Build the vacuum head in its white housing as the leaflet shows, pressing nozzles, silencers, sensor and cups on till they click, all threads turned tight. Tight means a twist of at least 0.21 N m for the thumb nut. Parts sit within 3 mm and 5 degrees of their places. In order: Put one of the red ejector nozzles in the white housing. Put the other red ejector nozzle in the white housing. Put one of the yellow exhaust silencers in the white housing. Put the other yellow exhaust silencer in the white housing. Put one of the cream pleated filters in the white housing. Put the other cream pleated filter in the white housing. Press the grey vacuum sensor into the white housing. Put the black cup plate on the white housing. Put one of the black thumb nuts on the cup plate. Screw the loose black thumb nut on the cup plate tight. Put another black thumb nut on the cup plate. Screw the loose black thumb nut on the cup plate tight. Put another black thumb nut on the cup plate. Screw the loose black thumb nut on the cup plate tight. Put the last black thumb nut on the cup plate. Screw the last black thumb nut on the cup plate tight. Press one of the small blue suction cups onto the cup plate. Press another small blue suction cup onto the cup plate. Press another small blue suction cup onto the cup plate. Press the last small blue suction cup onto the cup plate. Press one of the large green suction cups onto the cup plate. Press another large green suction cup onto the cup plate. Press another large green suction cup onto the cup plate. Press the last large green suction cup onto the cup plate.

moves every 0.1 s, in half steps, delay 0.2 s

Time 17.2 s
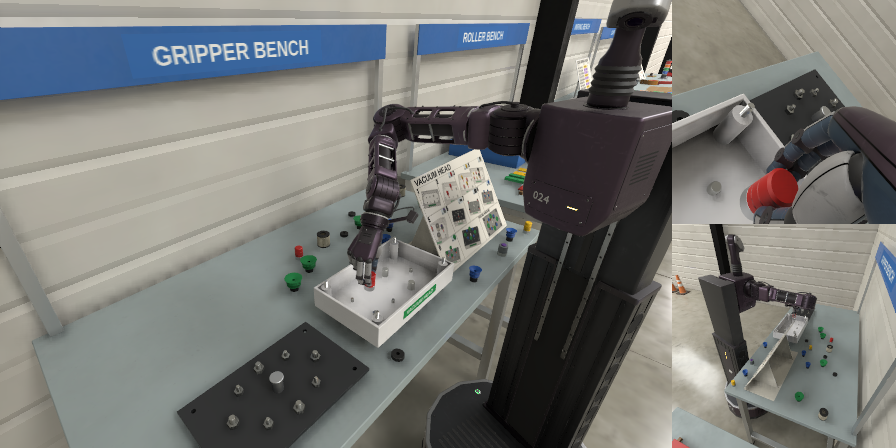C528 R518621411500600500456500410020t513522604i520555606m505553605r491535547l482535543e537553494

R506500494
hold
hold
hold
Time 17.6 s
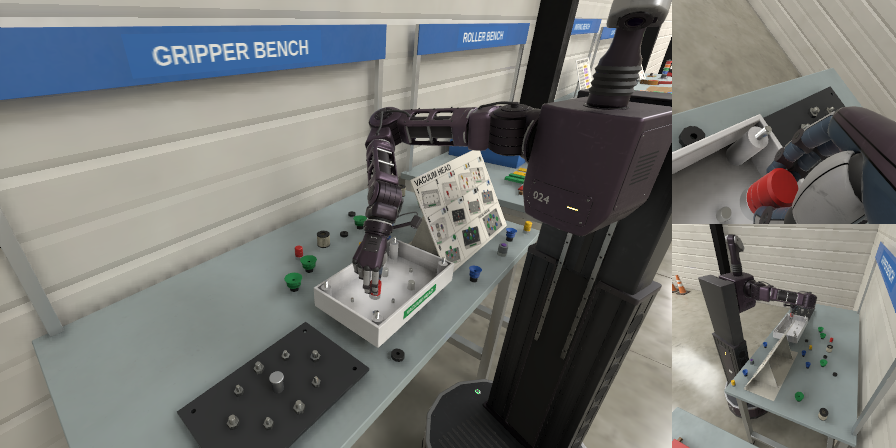C528 R520622408500600500460500408020t513522604i520555606m505553605r491535547l482535543e535553491

hold
hold
R501498502
hold
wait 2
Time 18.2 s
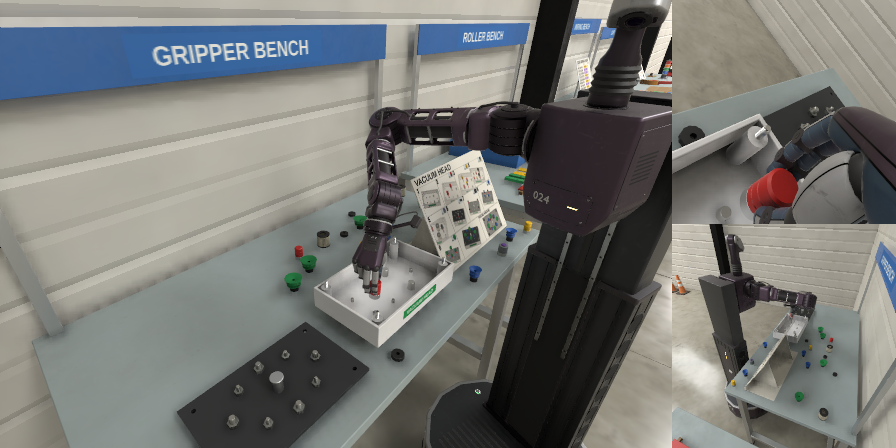C528 R519622408500600500460500408020t513522604i520555606m505553605r491535547l482535543e536553492

R505522497
R507544496
R507550496
R502542496
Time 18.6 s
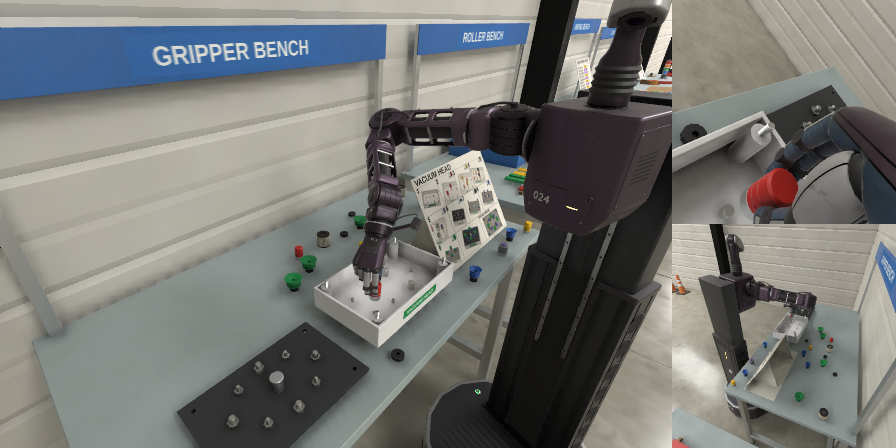C528 R520625408500600500460500408020t513522604i520555606m505553605r491535547l482535543e535554491

R502530499
R502520499
R502512499
R502510499
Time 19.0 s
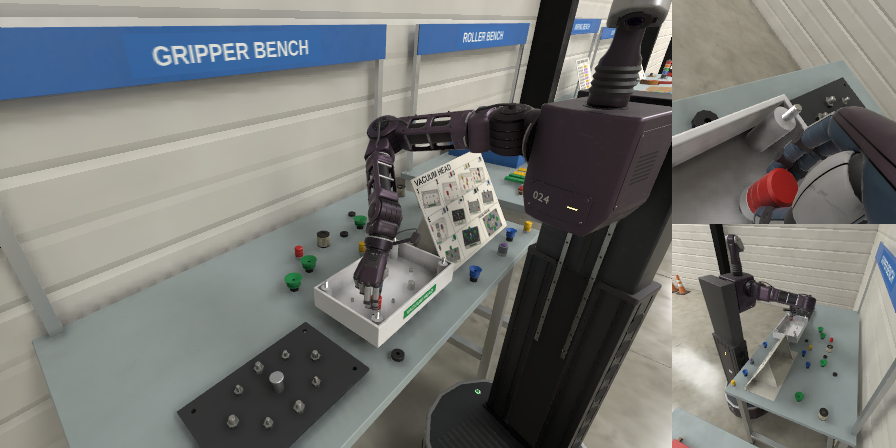C528 R520633408500600500460500408020t513522604i520555606m505553605r491535547l482535543e534559489

R502506499
hold
hold
R502512499t502520494i499489496m499492497r500501500
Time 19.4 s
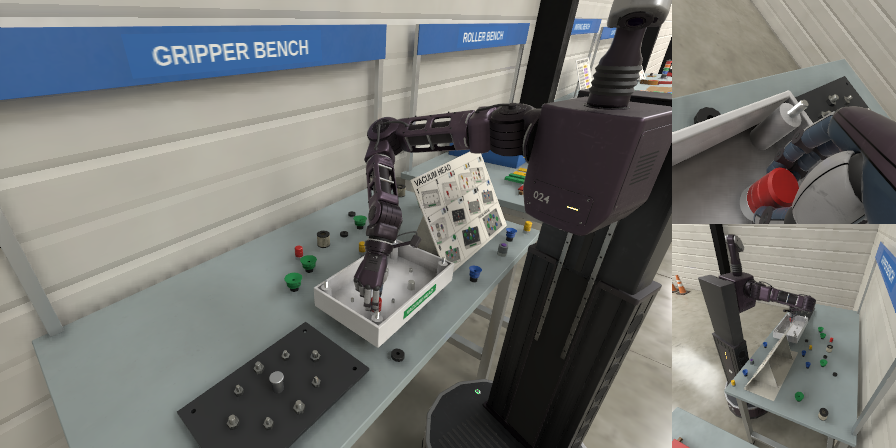C528 R520634408500600500460500408020t513522604i520554606m505553605r491535547l482535543e534560488

R502520499t504531487i498483493m499486494
R503526501t504534485i498482493m499486494
R501532502m500486494
Rt504534485m500485493
